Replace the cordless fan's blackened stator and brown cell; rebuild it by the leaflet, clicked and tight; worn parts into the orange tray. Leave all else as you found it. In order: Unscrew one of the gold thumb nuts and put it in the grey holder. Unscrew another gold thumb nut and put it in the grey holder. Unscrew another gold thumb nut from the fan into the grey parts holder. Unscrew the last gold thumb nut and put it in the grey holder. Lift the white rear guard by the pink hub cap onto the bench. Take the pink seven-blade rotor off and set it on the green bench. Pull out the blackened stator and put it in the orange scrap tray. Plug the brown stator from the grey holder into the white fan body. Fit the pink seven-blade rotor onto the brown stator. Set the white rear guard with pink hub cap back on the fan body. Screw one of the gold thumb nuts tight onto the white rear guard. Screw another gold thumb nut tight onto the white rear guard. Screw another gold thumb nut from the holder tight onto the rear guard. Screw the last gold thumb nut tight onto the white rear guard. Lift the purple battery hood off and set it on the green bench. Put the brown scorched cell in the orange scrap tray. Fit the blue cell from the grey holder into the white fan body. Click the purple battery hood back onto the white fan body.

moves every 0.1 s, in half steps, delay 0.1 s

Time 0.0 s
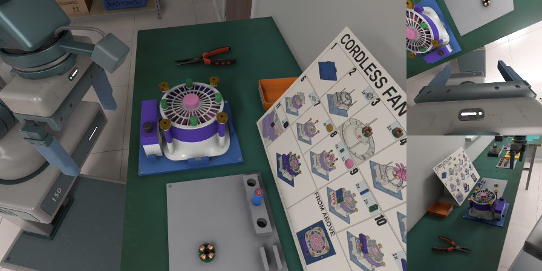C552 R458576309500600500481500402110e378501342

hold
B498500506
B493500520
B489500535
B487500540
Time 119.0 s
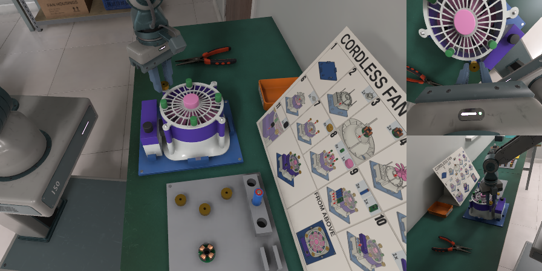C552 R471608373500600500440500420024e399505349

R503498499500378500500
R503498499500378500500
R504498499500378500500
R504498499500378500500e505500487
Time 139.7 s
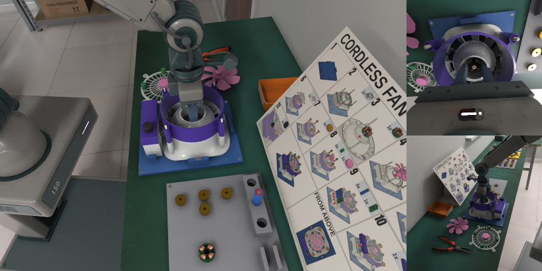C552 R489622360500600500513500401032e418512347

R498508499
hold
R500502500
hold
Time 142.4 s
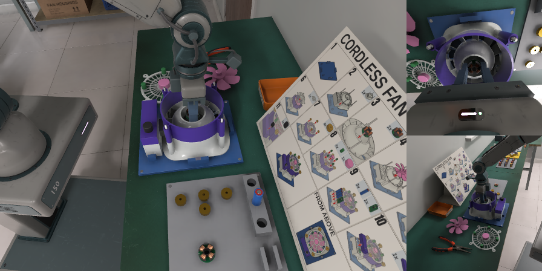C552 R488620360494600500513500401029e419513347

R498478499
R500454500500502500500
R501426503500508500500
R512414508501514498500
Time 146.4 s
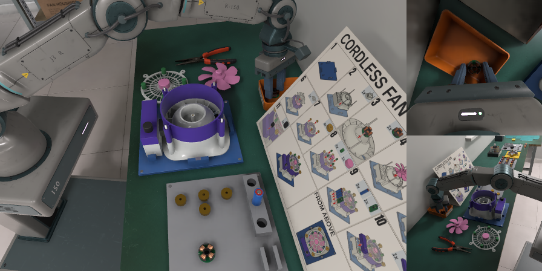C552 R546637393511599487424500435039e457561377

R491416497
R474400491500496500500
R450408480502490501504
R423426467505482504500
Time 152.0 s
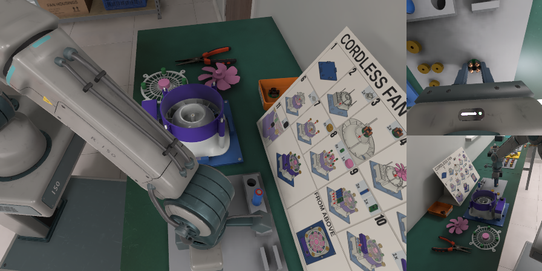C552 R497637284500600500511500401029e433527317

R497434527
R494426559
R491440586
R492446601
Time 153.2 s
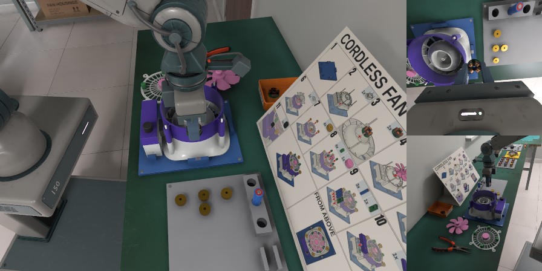C552 R491604338500600500512500401029e411509341

R491486609
R492514584
R496544554
R500560525
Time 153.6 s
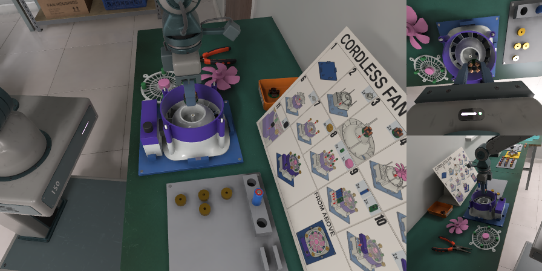C552 R489605358500600499513499401029e409508347

R499558508
R500536500
R501514498
hold
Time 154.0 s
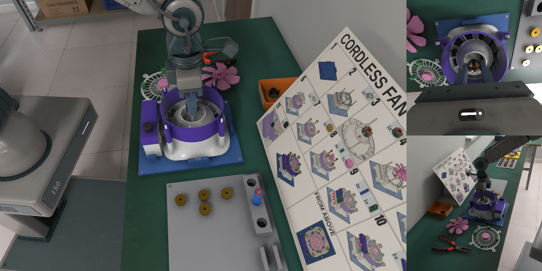C552 R489614360500600500513500401029e414510348

hold
R499516497
R499532497
R500534500
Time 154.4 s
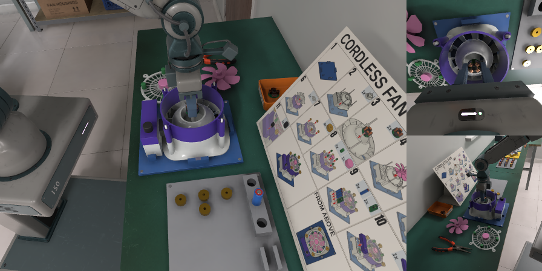C552 R488617359500600500513500401029e414510348

R500524500
hold
hold
R500500500
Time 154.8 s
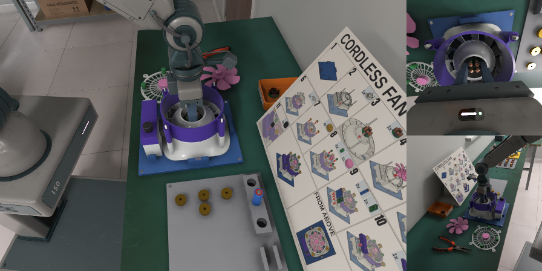C552 R488621360500600500513500401029e417512348

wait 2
R500506500
R500514500
R501518498
R501518498
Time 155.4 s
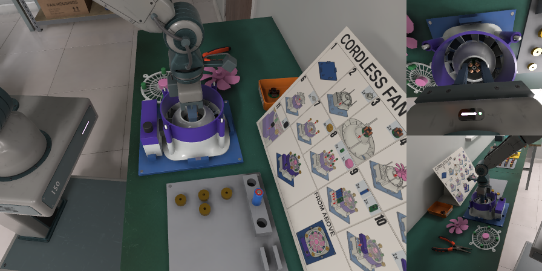C552 R488623360500600500513500401029e418512348

R501518498
R500522500
R500526500
R500530500
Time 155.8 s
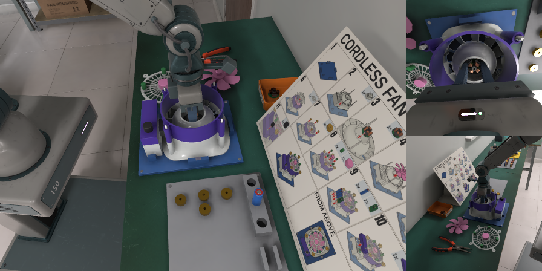C552 R488624360500600500513500401030e419512348

R500528500
hold
R501518498
R501508498
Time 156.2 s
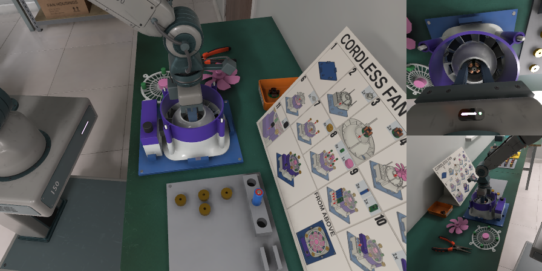C552 R488624360500600500513500401029e419512348

R501498498
R500490500
R500488500
hold
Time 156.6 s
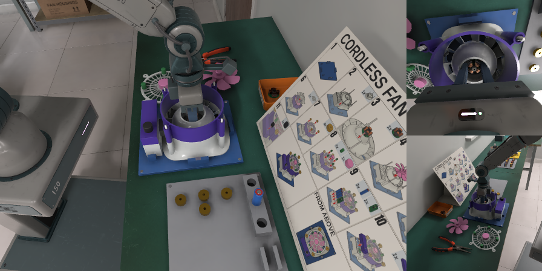C552 R488624360500600500513500401029e418512348

hold
R501494498
R501498498
hold
R500500500500500500510
R500500500500500500503
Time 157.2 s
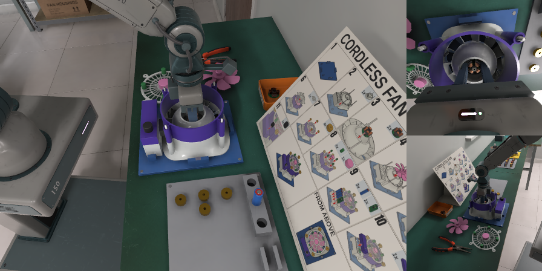C552 R488624360500600500513500401029e419512348

R500498500
R498496499
R498492499
R498484499
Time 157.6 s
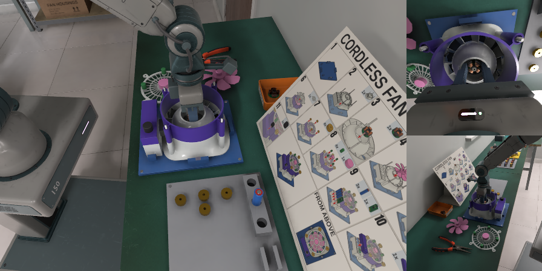C552 R488624360500600500513500401032e418512348

R498478499500500500496
R498474499
R500464500
R500446500
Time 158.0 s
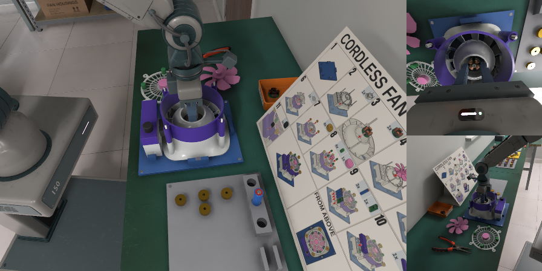C552 R488620359500600500513500401028e416511348

R504428508500500500505
R513438541
R527462579
R538486604
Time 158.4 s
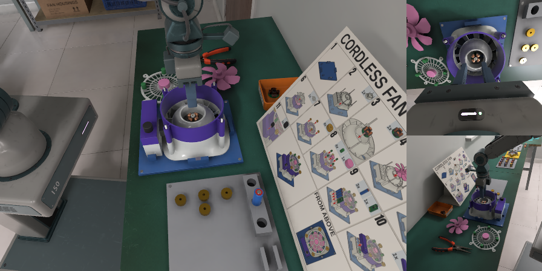C552 R489607363500600500513500401033e412509348

R540498609
R538510609
R539522607
R536540602
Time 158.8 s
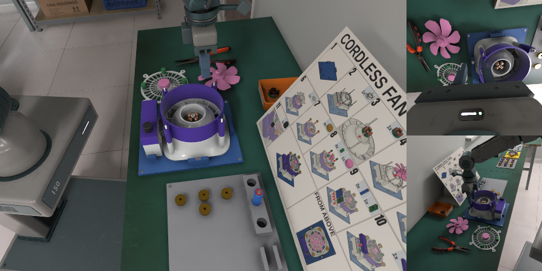C552 R497606385499600500513500401033e421514356

R535554595
R528554582499498497500
R524544566
R512526538501500498500
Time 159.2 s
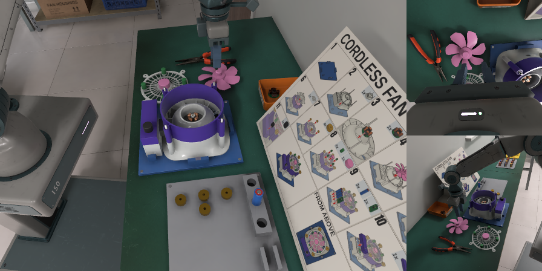C552 R504616405499600500513500401033e432524367

hold
R500498500
hold
R500504500
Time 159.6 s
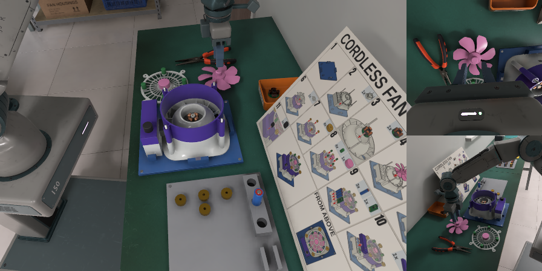C552 R506619410500600500513500401033e434527370

R501522498
R501542498
R501550498
R501544498
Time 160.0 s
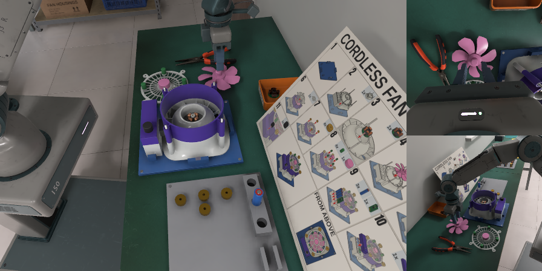C552 R506623410500600500513500401033e436528370

R500526500
hold
hold
R500500500500500500466
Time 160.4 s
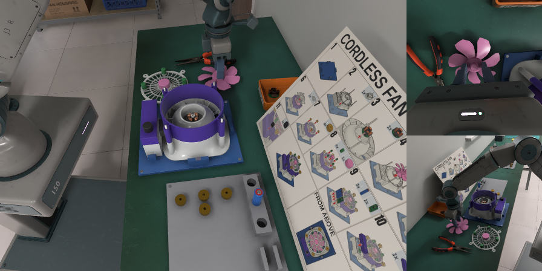C552 R506629410500600500513500401033e438530371

hold
hold
hold
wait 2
R498462495
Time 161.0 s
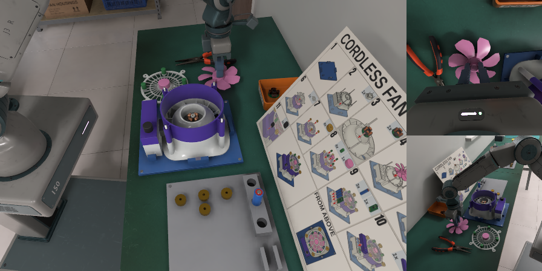C552 R506629410500600500513500401018e438530371

R495422490
R492396476
R488394462
R482396447
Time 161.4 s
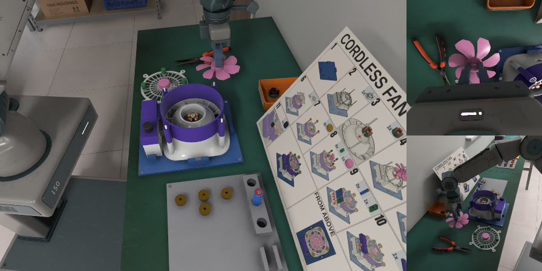C552 R505616408500600500513500401018e433525368

R476406436
R470434417
R463460400501500503500
R462480389
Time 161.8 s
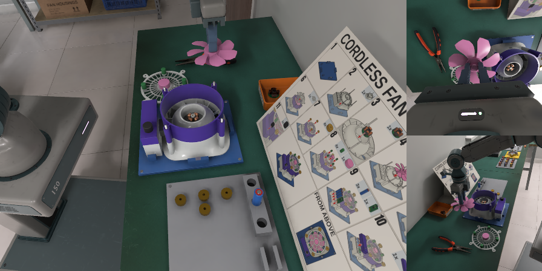C552 R500597394500600500513500401018e422515360

R461490389
R461496389
R461502393
R472528422
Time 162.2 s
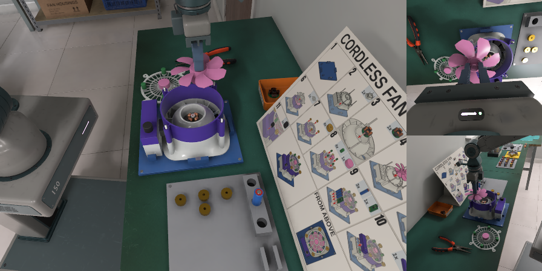C552 R492594371500600501513501401018e411509350

R487554459
R496568486
R499562496
R500538500
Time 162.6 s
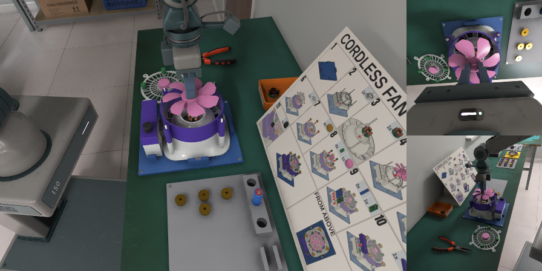C552 R489604360499600500513500401018e409508348

hold
hold
hold
R502508501
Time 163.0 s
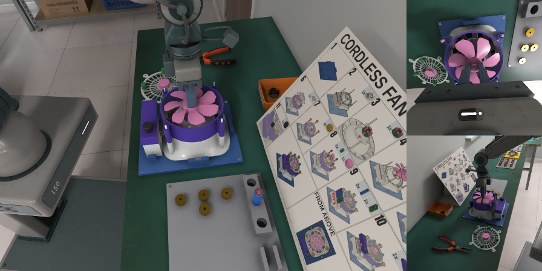C552 R489609360500600500513500401018e411509348

R502516501
R500518500
R500514500
R500508500
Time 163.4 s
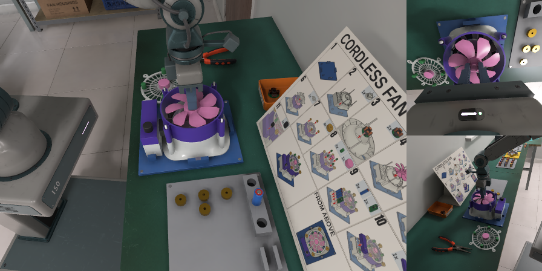C552 R489611360500600500513500401018e413509348

hold
hold
R500510500
R500518500
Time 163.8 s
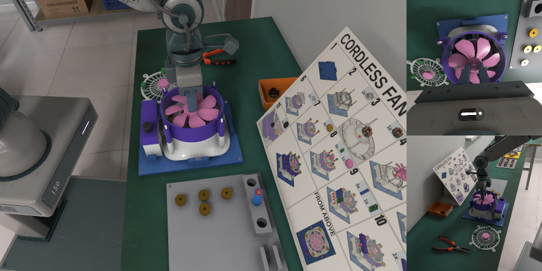C552 R489612360500600500513500401018e413510348

R500514500
R500504500
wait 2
R500502500
R500500500500502500514
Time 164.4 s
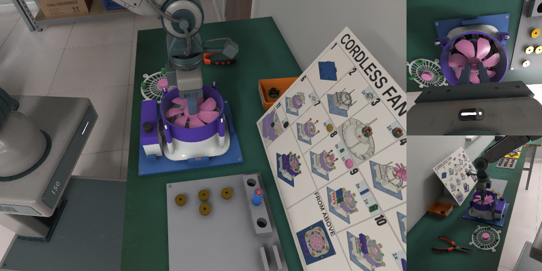C552 R489614360500600500513500401018e414510348

hold
R500500500500500500500
hold
R500494500
R500468500500502500500
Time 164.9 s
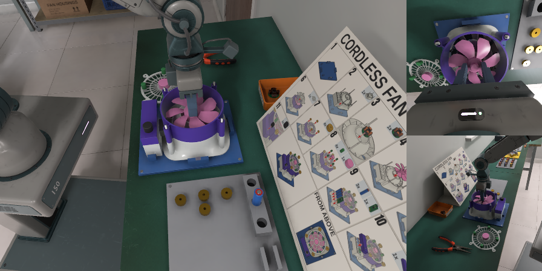C552 R489614360500600500513500401032e414510348

R495442507500508500516
R481444536500520500500
R466466567500532500500
R457488587500538500500
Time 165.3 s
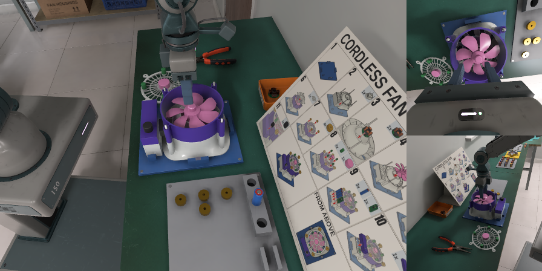C552 R486605364500600500503500400048e409508349

R453502592500538500500
R453514592500536500500
R454526590500536500500
R458542585500536500500
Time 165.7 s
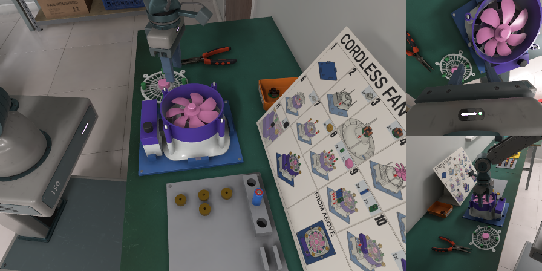C552 R476606384500600500475500403048e404506354

R460556577502536501500
R464566572502536501500
R465568568501534498500
R471562560501528498500
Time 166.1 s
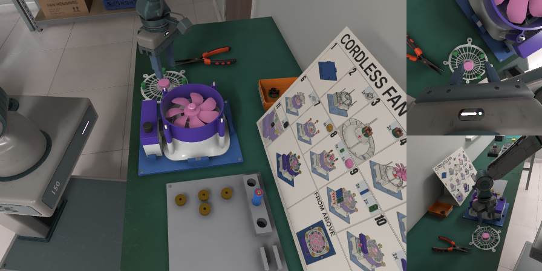C552 R467618400500600500451500413048e406508360

R475548546500524500500
R487526525502514501500
R495508509
hold
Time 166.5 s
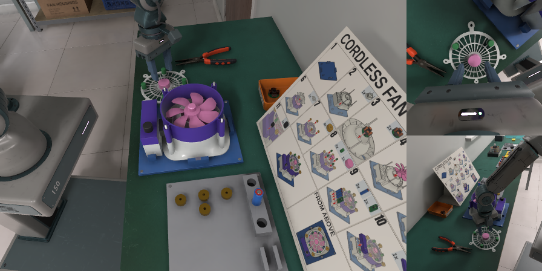C552 R463627408500600500439500421048e410511367

R500498500500500500500
hold
R500500500
R500504500
